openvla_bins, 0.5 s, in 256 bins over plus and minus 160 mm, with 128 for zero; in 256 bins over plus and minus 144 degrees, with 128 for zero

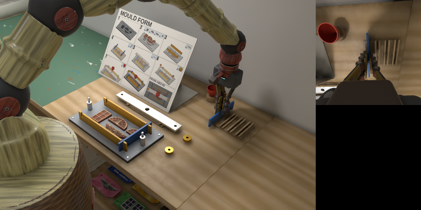R 238 17 1289, -1 80 60, 73 42 -54, 5. Base. Camera 834, 1 -80 -60

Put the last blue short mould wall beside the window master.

102 109 107 128 128 128 0 128 128 128
